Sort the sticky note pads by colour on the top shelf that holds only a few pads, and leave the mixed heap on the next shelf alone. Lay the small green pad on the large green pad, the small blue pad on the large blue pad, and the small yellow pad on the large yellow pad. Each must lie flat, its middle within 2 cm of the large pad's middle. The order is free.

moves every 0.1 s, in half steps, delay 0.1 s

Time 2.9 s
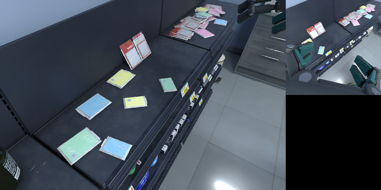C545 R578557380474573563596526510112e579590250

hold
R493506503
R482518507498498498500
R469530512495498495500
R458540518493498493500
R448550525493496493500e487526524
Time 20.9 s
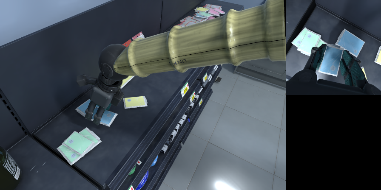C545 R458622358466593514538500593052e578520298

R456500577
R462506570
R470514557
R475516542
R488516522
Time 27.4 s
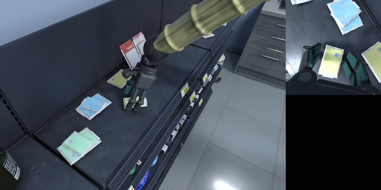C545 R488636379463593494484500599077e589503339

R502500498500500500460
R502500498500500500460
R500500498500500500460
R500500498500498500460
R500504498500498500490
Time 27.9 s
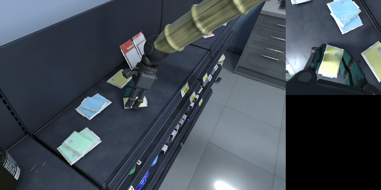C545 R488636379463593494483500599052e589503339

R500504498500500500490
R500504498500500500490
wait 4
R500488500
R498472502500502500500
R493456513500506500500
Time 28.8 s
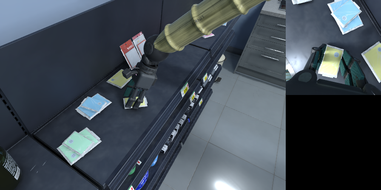C545 R488633379463593494483500599052e590502338

R488450528500512500500
R477456553500518500500e493506495
R469470573500520500500e482522507
R463486583502520500500e475536513
R463494583502522500500
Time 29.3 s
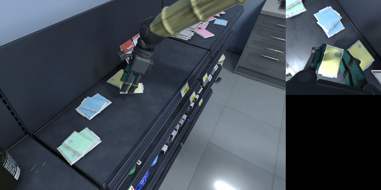C545 R482623393463593498497501600052e586506337

R469498573502520502500
R473498564502518502500
R477502557502516502500
R480506549500512500500
R484510540500510500500
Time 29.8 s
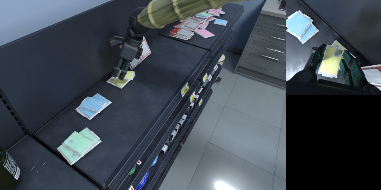C545 R474624413463593505515500599052e579518342

R486510530
R493510517
R498510508
hold
hold
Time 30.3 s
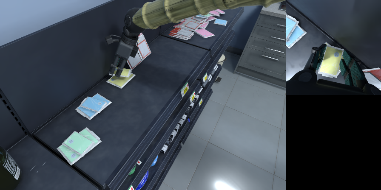C545 R472627418463593506517500598052e577522345

R500498498
hold
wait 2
R503498496
R503496496
hold
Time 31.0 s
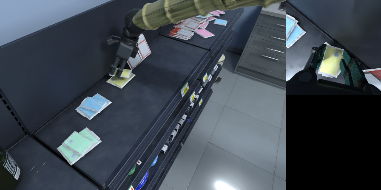C545 R472627418463593506517500598052e577522345

hold
hold
R502508498e501500506
R502518498e498504508
R502524498e495510505
R500524498e495510503
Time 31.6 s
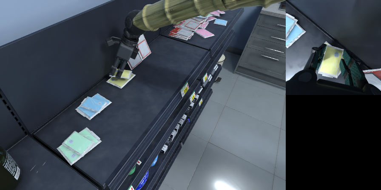C545 R472631417463593506517500598052e577523346

R500516498e497508504
R502508498500502500516e500504502
R502504498e500502502
hold
hold
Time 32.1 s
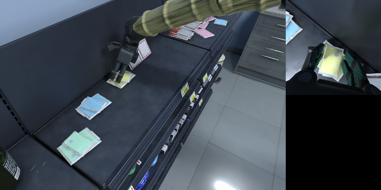C545 R472634417463593506518500598068e576524346

hold
hold
hold
R505480497
R509462496
R518446491
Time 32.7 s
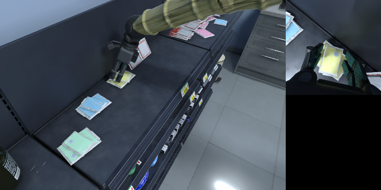C545 R472630417463593506518500598068e577522345

R527434487502500500526
R539426479
R548426475500500500540
R549434477500500500532
R547448481500500498510e538446481
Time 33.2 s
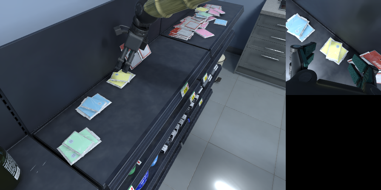C545 R483612412462592507518500598111e587505338

R536464483e531460488
R525476489e521474488
R513488494e508488491
Re501498496
hold
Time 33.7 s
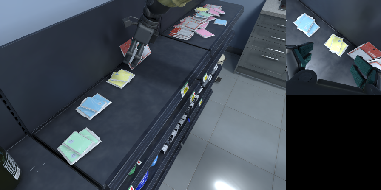C545 R489606410463593507518500598112e592499335

R500500498
hold
hold
hold
hold
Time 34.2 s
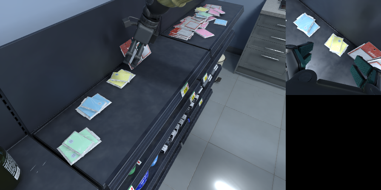C545 R489606410463593507518500598112e592499335

hold
hold
hold
hold
hold
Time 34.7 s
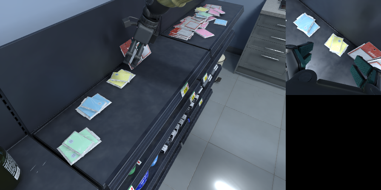C545 R489606410463593507518500598112e592499335

done
